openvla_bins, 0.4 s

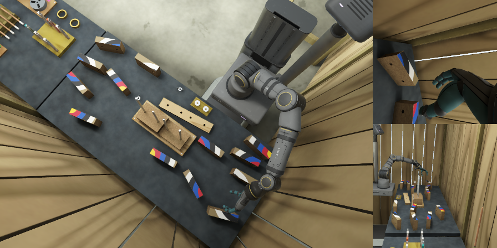R 184 327 1052, -53 4 84, -38 88 -28, 55, tips 13 6 105, 18 73 105, 4 73 105. Base. Camera 1296, 0 -19 -98

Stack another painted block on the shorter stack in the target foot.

114 178 171 147 114 113 174 128 128 128 128 128 128 128 128 128 128 128 128
